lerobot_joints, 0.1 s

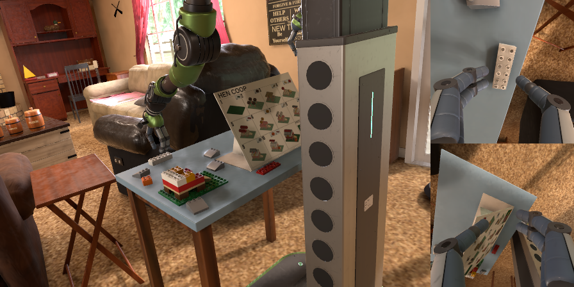R joints 56 -10 131 43 -111 114, 301 -419 341, 0 0 -100, -86 -50 0, 42, tips 0 -30 145, 12 30 146, -12 29 147. L joints -6 11 58 -18 -30 -155, 575 184 63, 2 1 -100, 99 12 2, 43, tips 0 30 145, 12 -29 147, -12 -29 147. Torso joints 796. Base. Camera -513 735 462, 75 -58 -33, -64 -76 -13
{"right_j1.pos": 55.9, "right_j2.pos": -10.5, "right_j3.pos": 131.3, "right_j4.pos": 43.3, "right_j5.pos": -110.9, "right_j6.pos": 113.5, "right_grip.pos": 34, "right_thumb_x.pos": 0.0, "right_thumb_y.pos": -30.0, "right_thumb_z.pos": 145.1, "right_index_x.pos": 11.5, "right_index_y.pos": 29.6, "right_index_z.pos": 146.4, "right_middle_x.pos": -11.5, "right_middle_y.pos": 29.4, "right_middle_z.pos": 146.9, "left_j1.pos": -6.3, "left_j2.pos": 11.5, "left_j3.pos": 58.4, "left_j4.pos": -17.5, "left_j5.pos": -30.3, "left_j6.pos": -154.9, "left_grip.pos": 34, "left_thumb_x.pos": 0.0, "left_thumb_y.pos": 30.5, "left_thumb_z.pos": 145.4, "left_index_x.pos": 11.5, "left_index_y.pos": -29.4, "left_index_z.pos": 146.8, "left_middle_x.pos": -11.5, "left_middle_y.pos": -29.2, "left_middle_z.pos": 146.8, "t1.pos": 796.4, "forward.pos": 0.0, "left.pos": 0.0, "turn_left.pos": 0.0}

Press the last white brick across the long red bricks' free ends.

{"right_j1.pos": 56.0, "right_j2.pos": -10.5, "right_j3.pos": 131.3, "right_j4.pos": 43.3, "right_j5.pos": -110.9, "right_j6.pos": 113.5, "right_grip.pos": 34, "right_thumb_x.pos": 0.0, "right_thumb_y.pos": -29.8, "right_thumb_z.pos": 145.0, "right_index_x.pos": 11.5, "right_index_y.pos": 29.1, "right_index_z.pos": 147.1, "right_middle_x.pos": -11.5, "right_middle_y.pos": 29.3, "right_middle_z.pos": 147.0, "left_j1.pos": -5.1, "left_j2.pos": 13.0, "left_j3.pos": 56.0, "left_j4.pos": -8.6, "left_j5.pos": -29.5, "left_j6.pos": -167.0, "left_grip.pos": 34, "left_thumb_x.pos": 0.0, "left_thumb_y.pos": 30.3, "left_thumb_z.pos": 145.4, "left_index_x.pos": 11.5, "left_index_y.pos": -29.4, "left_index_z.pos": 146.9, "left_middle_x.pos": -11.5, "left_middle_y.pos": -29.6, "left_middle_z.pos": 146.9, "t1.pos": 796.4, "forward.pos": 0.0, "left.pos": 0.0, "turn_left.pos": 0.0}
